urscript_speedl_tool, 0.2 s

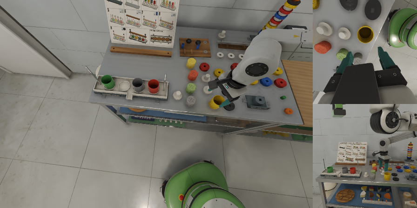R 273 466 218, 0 100 0, 40 0 -92, 76. Base. Head -24 69. Camera 583, 0 93 36, 100 0 0

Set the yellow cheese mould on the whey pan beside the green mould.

speedl(in_tool([0.128, 0.030, 0.065, 0.00, 0.00, 0.00]), a=5)
rq_move(48)
set_base([0.000, 0.000, 0.00])
set_head([0.00, 0.00])
